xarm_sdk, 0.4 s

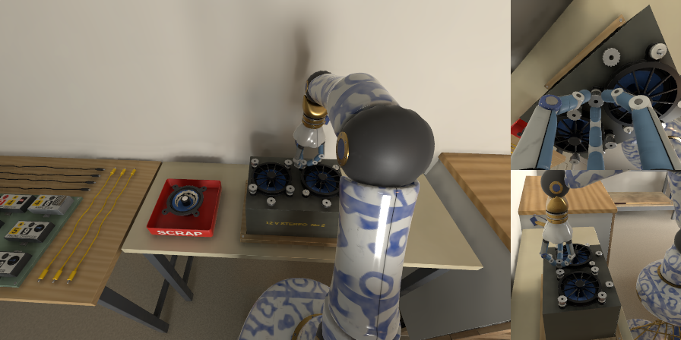R 536 25 214, 0 1 -100, -93 -36 -1, 19, tips 0 -18 146, 15 9 146, -16 9 146. Base. Camera 20 155 711, 69 4 -73, 5 -100 0
arm.set_servo_cartesian([536.4, 25.5, 213.6, -179.7, 0.2, -69.0])
arm.set_gripper_position(117)
arm.move_thumb(0.0, -17.5, 145.8)
arm.move_index(15.2, 9.2, 145.5)
arm.move_middle(-15.8, 8.5, 146.1)
base.move(0.0, 0.0, 0.0)

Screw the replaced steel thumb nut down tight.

arm.set_servo_cartesian([536.5, 25.7, 216.3, -179.7, 0.2, -63.8])
arm.set_gripper_position(123)
arm.move_thumb(0.0, -18.5, 145.8)
arm.move_index(16.5, 9.3, 145.6)
arm.move_middle(-16.9, 8.7, 146.1)
base.move(-0.1, 0.0, 0.0)
